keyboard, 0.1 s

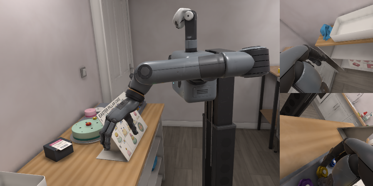R -51 619 1737, -17 98 -11, 21 -7 -97, 11, tips 15 26 123, 25 64 125, 6 44 72, -13 40 63. L -94 345 651, 0 100 0, 85 0 52, 96, tips 17 13 122, 29 -106 123, 6 -107 125, -18 -107 121. Base. Camera 671, -2 29 96, 100 8 0

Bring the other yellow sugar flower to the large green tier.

R> thumb -1 -3 0 index 0 3 1
